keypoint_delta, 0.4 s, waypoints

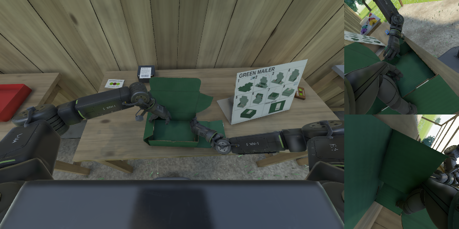R 125 592 325, -7 32 94, -100 -5 -6, 0, tips 12 33 103, 18 42 105, 4 42 105, -10 38 102, -23 40 92. L -62 530 288, -21 98 -2, -98 -21 -5, 66, tips 13 5 103, 17 -74 106, 4 -73 106, -11 -73 102, -23 -76 91. Base. Head 0 58. Camera 1473, 0 85 53, 100 0 0

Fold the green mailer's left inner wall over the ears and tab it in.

R500507500500501501500501501t508538472i496473483m500487492r501494497l500500500 L500501501492498499508501500t502504500i500496500m500496500r500495499l501497498 B500500500 E499500
